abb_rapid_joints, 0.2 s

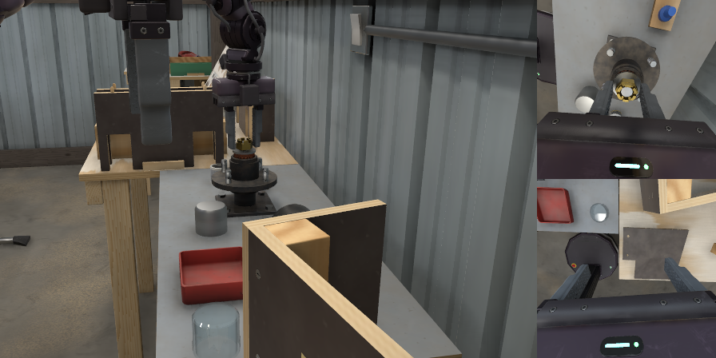R joints -5 135 21 118 -76 45 126, 390 -323 300, 0 0 -100, 14 -99 0, 110. L joints 121 33 -131 91 -67 25 -117, 538 225 135, 0 0 -100, 98 18 0, 39. Torso joints 702. Base. Camera 414 -759 382, 16 94 -31, 99 -17 1
T_ROB_R: MoveAbsJ [-4.7,135.1,21.0,117.6,-75.9,45.0,126.1], vmax, fine, tool0;
T_ROB_R: g_MoveTo 110.0;
T_ROB_L: MoveAbsJ [120.9,33.3,-130.6,90.7,-67.5,24.9,-116.7], vmax, fine, tool0;
T_ROB_L: g_MoveTo 38.6;
Set_torso [702.1];
Set_base [0.0,0.0,0.0];

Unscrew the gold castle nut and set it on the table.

T_ROB_R: MoveAbsJ [-4.8,135.0,21.0,117.7,-75.8,44.8,126.2], vmax, fine, tool0;
T_ROB_L: MoveAbsJ [121.0,33.2,-130.9,90.8,-67.0,24.9,-142.4], vmax, fine, tool0;
T_ROB_L: g_MoveTo 15.6;
Set_torso [703.5];
Set_base [0.1,0.0,0.0];
